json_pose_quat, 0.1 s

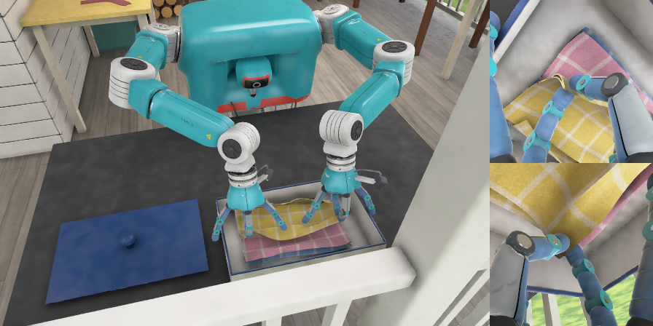R 637 -130 65, 34 0 -94, 94 -7 34, 0, tips 0 -12 121, 79 0 121, 0 1 123, -76 0 122. L 638 85 64, 34 0 -94, 94 -8 34, 0, tips 0 7 122, 75 0 122, 0 -6 120, -81 0 120. Base. Camera 1098 -215 719, -72 13 -69, 20 98 -3
{"right": {"position": [0.637, -0.130, 0.065], "rotation": [0.118, 0.720, 0.672, 0.128], "gripper": 0.000, "thumb": [0.000, -0.012, 0.121], "index": [0.079, 0.000, 0.121], "middle": [0.000, 0.001, 0.123], "ring": [-0.076, 0.000, 0.122]}, "left": {"position": [0.638, 0.085, 0.064], "rotation": [0.117, 0.722, 0.670, 0.126], "gripper": 0.000, "thumb": [0.000, 0.007, 0.122], "index": [0.075, 0.000, 0.122], "middle": [0.000, -0.006, 0.120], "ring": [-0.081, 0.000, 0.120]}, "base": [0.000, 0.000, 0.000]}

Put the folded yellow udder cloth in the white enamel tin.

{"right": {"position": [0.654, -0.130, 0.055], "rotation": [0.128, 0.718, 0.670, 0.137], "thumb": [0.000, -0.001, 0.115], "middle": [0.000, -0.019, 0.109]}, "left": {"position": [0.655, 0.085, 0.054], "rotation": [0.125, 0.721, 0.668, 0.135], "thumb": [0.000, -0.003, 0.115], "middle": [0.000, 0.006, 0.112], "ring": [-0.086, 0.000, 0.117]}}
